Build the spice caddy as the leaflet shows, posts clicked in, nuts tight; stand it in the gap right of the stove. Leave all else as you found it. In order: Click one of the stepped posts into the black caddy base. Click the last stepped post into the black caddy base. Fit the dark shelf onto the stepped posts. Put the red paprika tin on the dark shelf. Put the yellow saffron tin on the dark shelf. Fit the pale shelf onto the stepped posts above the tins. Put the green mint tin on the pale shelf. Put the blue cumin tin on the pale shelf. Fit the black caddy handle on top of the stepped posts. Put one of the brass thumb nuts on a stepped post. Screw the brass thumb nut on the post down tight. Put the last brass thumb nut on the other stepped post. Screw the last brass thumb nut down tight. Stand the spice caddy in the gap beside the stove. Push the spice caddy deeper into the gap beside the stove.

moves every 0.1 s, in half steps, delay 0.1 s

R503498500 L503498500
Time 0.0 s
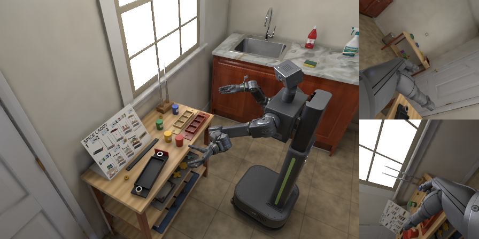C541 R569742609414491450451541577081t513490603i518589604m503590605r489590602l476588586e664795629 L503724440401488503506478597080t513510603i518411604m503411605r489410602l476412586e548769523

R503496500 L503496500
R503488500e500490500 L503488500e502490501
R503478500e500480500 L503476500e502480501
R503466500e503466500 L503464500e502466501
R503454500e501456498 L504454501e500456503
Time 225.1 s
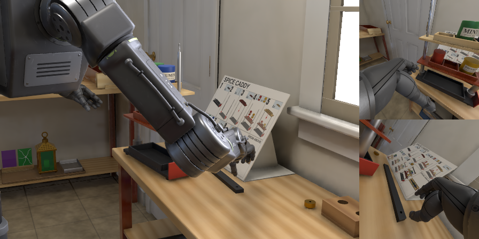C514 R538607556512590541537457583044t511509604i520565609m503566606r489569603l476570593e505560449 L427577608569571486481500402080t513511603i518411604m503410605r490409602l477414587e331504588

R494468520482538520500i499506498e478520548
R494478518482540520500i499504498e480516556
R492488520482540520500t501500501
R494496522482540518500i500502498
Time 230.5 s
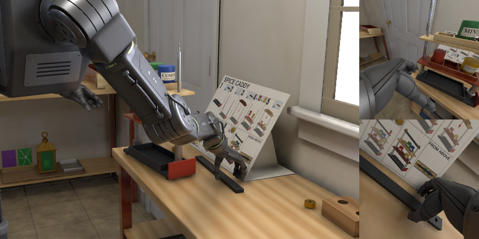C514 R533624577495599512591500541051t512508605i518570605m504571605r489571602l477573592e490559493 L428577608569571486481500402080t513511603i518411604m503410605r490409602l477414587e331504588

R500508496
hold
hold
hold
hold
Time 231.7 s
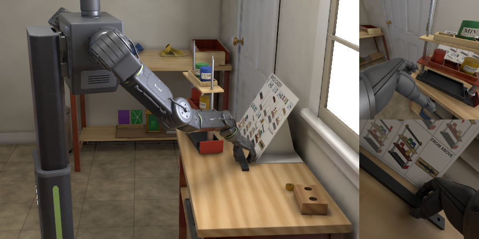C519 R563697698499599514600500508029t513518605i518559605m504560605r489560602l477561592e495630633 L473648761561571464450500414080t513511603i518411604m503410605r490409602l477414587e375576774

Rt500499500i500499500m499500500r500496500l500497500
Rt502516495i499489497m500495499r500494500l500495500
Rt504535484i499481493m500491496
Rt506542476i499477490m501489495r501493498
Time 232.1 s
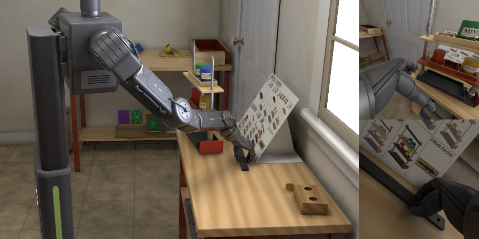C519 R563697698499599514600500508023t513521605i518556605m503556605r489555602l477556592e495630633 L473648761561571464450500414080t513511603i518411604m503410605r490409602l477414587e375576774

Rt505537480i499478491r501492497
Rt504535482i500477491m500489496l500497500
Rt501531486i502478492r500494498
Rt500527488i501481494m500491497r500495498
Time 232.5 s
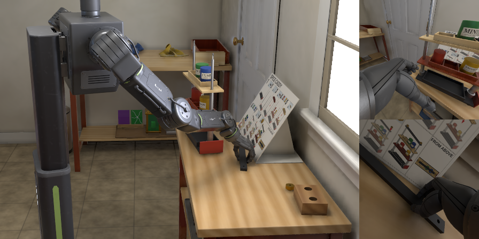C519 R563697698499599514600500508020t515524604i517557605m503555605r490553602l477553592e495630633 L473648761561571464450500414080t513511603i518411604m503410605r490409602l477414587e375576774

Rt498522492i499485495m501494498r500497499
Rt497516495i499489497m501496499
Rt497511497i500491498m501497499r500498499
Rt497508498i500493499m500498500
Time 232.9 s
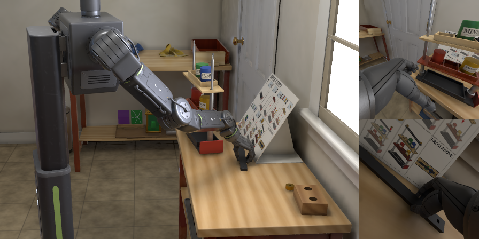C519 R563697698499599514600500508021t514522604i518556605m503555605r489553602l477551592e495630633 L473648761561571464450500414080t513511603i518411604m503410605r490409602l477414587e375576774

Rt497507498i500494499
R497486499t497511497i500493498r501499500
R499464498m500498499
R499454498t499513497
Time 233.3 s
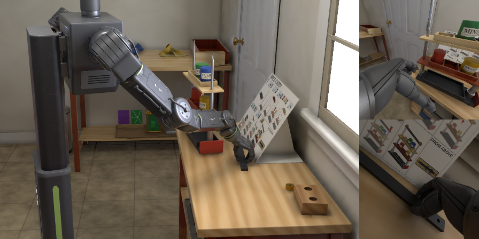C519 R563697698499599514600500508022t513521604i518556606m503555605r489554602l477551592e495630633 L473648761561571464450500414080t513511603i518411604m503410605r490409602l477414587e375576774

R499462496t500515496i499493498m500497499r500497499
Rt501517496i499492498m500496499
Rt501517495i499491497
hold
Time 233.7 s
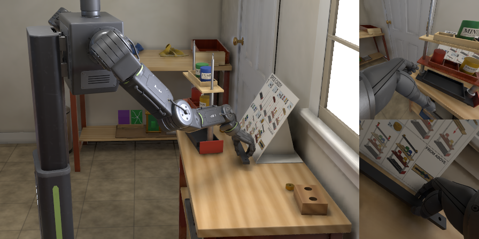C519 R563691698499599513600500508022t512521604i517556605m503555605r490554602l477551592e495630630 L473648761561571464450500414080t513511603i518411604m503410605r490409602l477414587e375576774

R499498498503500501500t500515496
Rt500514496i500492498
hold
hold
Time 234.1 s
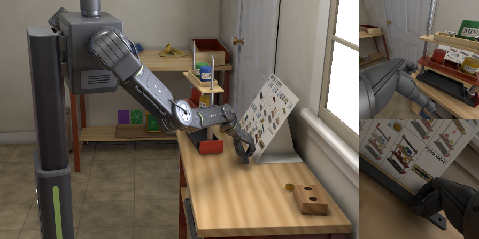C519 R563691698499599514600500508021t512522604i517556605m503555605r489554602l477551592e495630630 L473648761561571464450500414080t513511603i518411604m503410605r490409602l477414587e375576774

hold
Rt500513497m501497499l499500500
hold
Rt500512497i500492498
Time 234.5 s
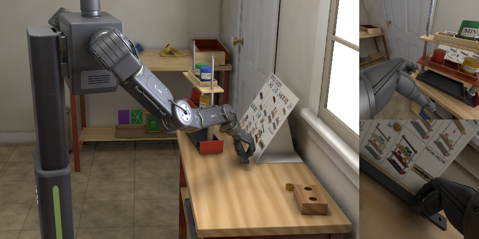C519 R563691698499599514600500508022t512521604i517556605m503555605r489554602l477551592e495630630 L473648761561571464450500414080t513511603i518411604m503410605r490409602l477414587e375576774

Ri500493498m500497499l500501500
hold
hold
hold
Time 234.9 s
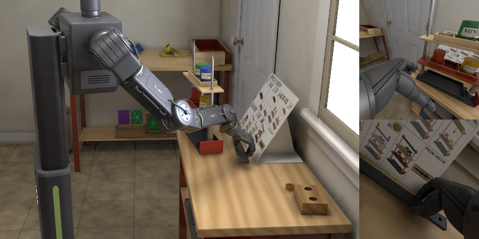C519 R563691698499599514600500508022t512521605i518556605m504555605r489554602l477552592e495630630 L473648761561571464450500414080t513511603i518411604m503410605r490409602l477414587e375576774

Rr500498499l500499500
hold
hold
Rr500499500
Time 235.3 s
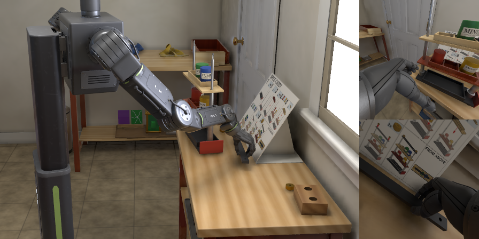C519 R563691698499599514600500508022t512521605i518556605m503555605r489554602l477551592e495630630 L473648761561571464450500414080t513511603i518411604m503410605r490409602l477414587e375576774

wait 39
R499494496
R503472490
R507446483500498500500m500497498l499500500
R512420473500496500500
R512404468502494499500
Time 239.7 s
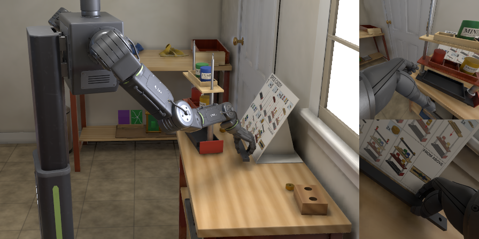C519 R564687697499599514600500508022t512521605i518556605m503555605r489554602l477551592e496631628 L473648761561571464450500414080t513511603i518411604m503410605r490409602l477414587e375576774

R512406468t500515496i500492498m500496499r501498500
R510412473502496499500t501517495i500490497e525486462
R511406471500496500500t501518495e540472457
R511390469500494500500t500517495r500497499e546464455
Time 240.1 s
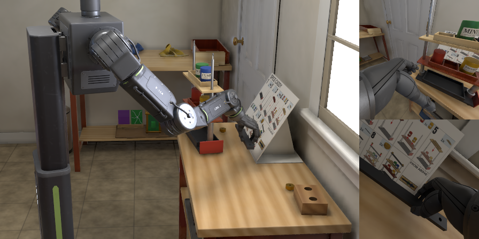C519 R566672692499599515599500511022t512521604i518556605m503555605r490554602l477551592e499630620 L473648761561571464450500414080t513511603i518411604m503410605r490409602l477414587e375576774

R511376464503492501500t500516495i500491497e545462457
R509364463503492501500t500515496e540460463
R507358466503492501500i500492498r500498499e561428450
R506354468502492499500e582386432
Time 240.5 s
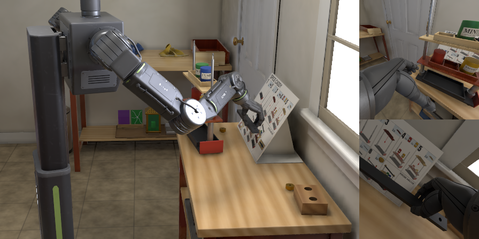C519 R568653687498599515599500515021t513521604i518555605m503555605r490554602l477551592e506625613 L473648761561571464450500414080t513511603i518411604m503410605r490409602l477414587e375575774

R502354468502492499500t500516496i499491498l500499500e587358428
R497356467501492502500e573348430
R490358470501492504500t500514496i500492497r500499500e556348441
R485362475503492503500t500513497i500492498m500497499e539360455
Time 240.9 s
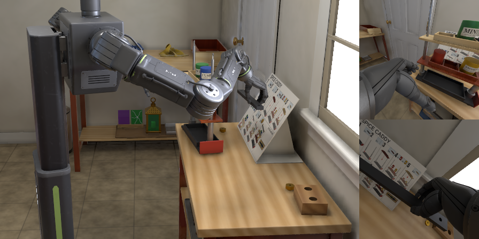C519 R568630683498599516598498519022t513521605i518556606m503555605r490554602l477551592e519605602 L473648761561571464450500414080t513511603i518411604m503410605r490409602l477414587e375576774

R482378483503492501500t499512497i500493498e525382468
R482398489503492501500t499513497e514410480
R479410494503490501500e509424489
R477416500503490501500e506430492
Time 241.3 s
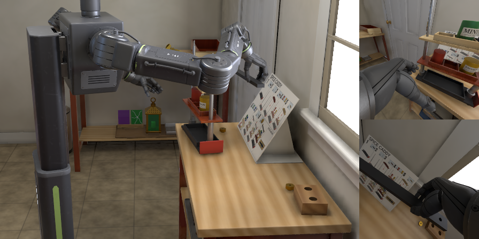C519 R566609680497599516597499524022t513521605i518556606m503555605r489554602l477551592e524585595 L473648761561571464450500414080t513511603i518411604m503410605r490409602l477414587e375576774

R477428500503490501500e503432490
R479444501e499442492
R487466498502496499500e500464494
R493482498e499480496
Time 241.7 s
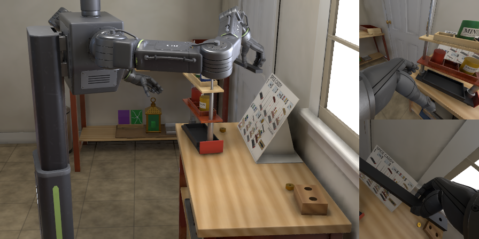C519 R562597680496598517596499529022t512521605i518556606m503555605r489554602l477551592e524574594 L473648761561571464450500414080t513511603i518411604m503410605r490409602l477414587e375575774

R497494497
Rt500512497m500498499
hold
hold
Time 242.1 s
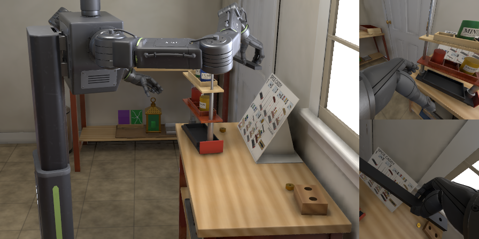C519 R562595680496598517595499530022t513521605i518556606m503555605r489554602l477551592e524571593 L473648761561571464450500414080t513511603i518411604m503410605r490409602l477414587e375575774

hold
Rt500513496m500497499l501500500
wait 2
R497498497t500516496i500491497l500499500
Rt500519495i499489497m500496499r500498499
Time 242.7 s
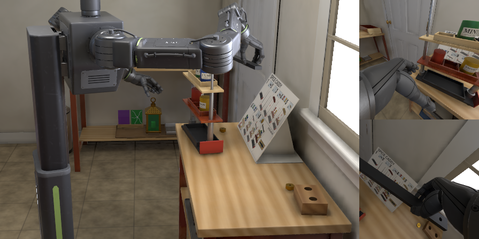C519 R562595680496598517595499530022t513521604i518556606m503555605r489554602l478552592e524571593 L473648761561571464450500414080t513511603i518411604m503410605r490409602l477414587e375575774

Rt500520494i499489496
hold
Rt500517495i500489497
hold
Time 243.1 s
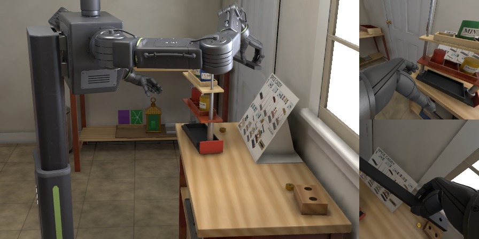C519 R561595680496598517595499530021t513522604i517556605m502555605r489554602l477551592e524571593 L473648761561571464450500414080t513511603i518411604m503410605r490409602l477414587e375575774

Rt500516495i500490497r501499500
Rt500516496
Rt499514496i500491497l500499500
Ri500492498m501497499r500499500
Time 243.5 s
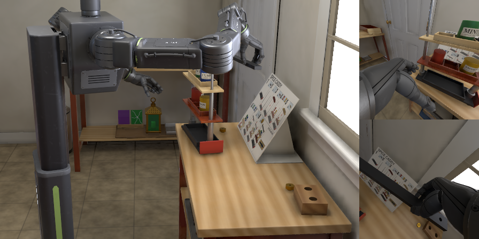C519 R561595680496598517595499530021t513521604i518555605m502555605r490554602l477551592e524571593 L473648761561571464450500414080t513511603i518411604m503410605r490409602l477414587e375575774

Rt499513497
hold
hold
Rt500513497i499493498m500498499
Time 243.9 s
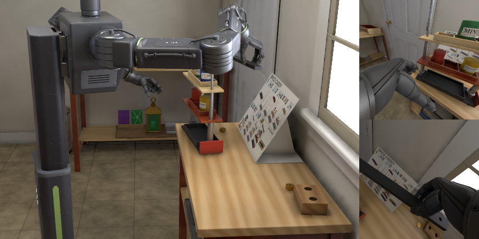C519 R561595680496598517595499530022t512521605i518555605m503555605r490554602l477551592e524571593 L473648761561571464450500414080t513511603i518411604m503410605r490409602l477414587e375575774

Rt500512497
hold
Rt500513497i500493498
hold
hold
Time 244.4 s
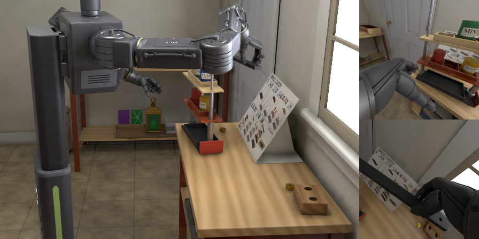C519 R561595680496598517595499530022t512521605i518555605m503555605r490554602l477551592e524571593 L473648761561571464450500414080t513511603i518411604m503410605r490409602l477414587e375575774

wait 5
B500501499
B500505496
B500513491
B501521485
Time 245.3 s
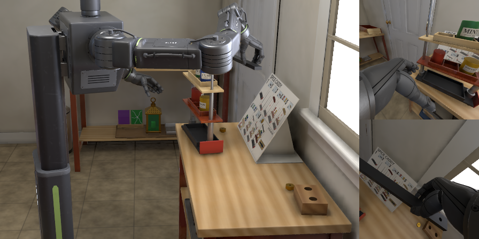C519 R561595680496598518596499529022t512521605i518555605m503555605r490554602l477551592e524571593 L473648762560571464449500414080t513511603i518411604m503410605r490409602l477414587e376575775

B501529479
B501536474
B502542469
R496498501 B502547465
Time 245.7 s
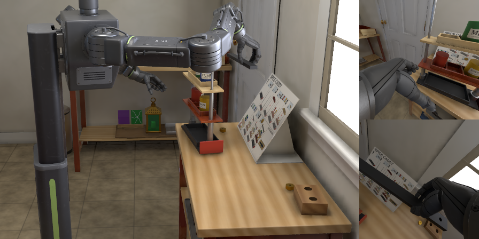C519 R559595683497598518597499522022t512521605i518555605m503555605r490554602l477551592e516571598 L477648771558571460443500418080t513511603i518411604m503410605r490409602l477414587e380575789

B502552462
B503556459
B504559457
Rt501514497i500492498l499499499 B504561455
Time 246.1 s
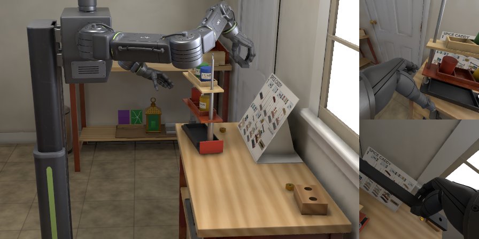C519 R555595688500598518599498511022t512521605i518555605m503555605r490554602l477551592e503571608 L484648785553571453434500425080t513511603i518411604m503410605r490409602l477414587e389575813

B503561455
B503561455
Rt500512497i500492498 B503559456
Rt499511497i500493498 B503557458
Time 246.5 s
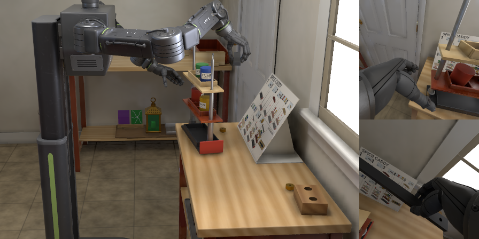C519 R552595695502598518600499497022t513521605i518556606m503555605r490554602l477551591e490571622 L495648800546571446424500435080t513511603i518411604m503410605r490409602l477414587e405575841

Rt499510498m500499500 B503554461
Rt499509498i499494498 B503550464
B502544467
Rl501500500 B501537472
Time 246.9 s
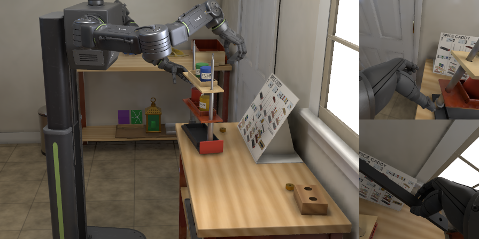C519 R550595701504598517599499485022t513521605i518555605m503555605r490554602l477551591e479571636 L506648812539571441417500444080t513511603i518411604m503410605r490409602l477414587e422575864

Rt500511497 B501531477
B501524482
Rt500513497i500493498m500498499l499500500 B501516488
Rt500514496i500491497m500497499 B500508494
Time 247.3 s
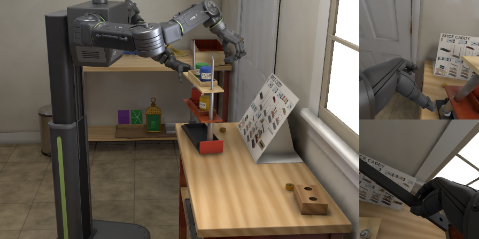C519 R549595703505598517598499479022t513521605i518556605m503555605r490554602l478552591e473571645 L512648818535571439413500450080t513511603i518411604m503410605r490409602l477414587e433575876

Rt500516496i500490497
Rt500517495i500489497m500496499r500498500
Rt500518495
hold
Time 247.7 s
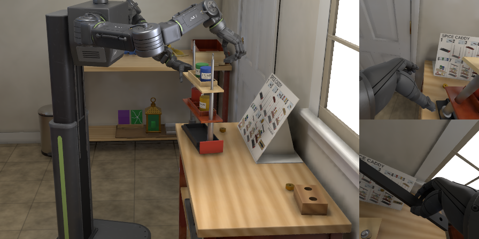C519 R549595703505598517598499478021t513521605i518555605m503555605r490554602l477552591e473571646 L513648818535571439413500450080t513511603i518411604m503410605r490409602l477414587e435575878

Rt500517495
Rt500516496i499490497
Rt500515496i499491497
Rt500514496
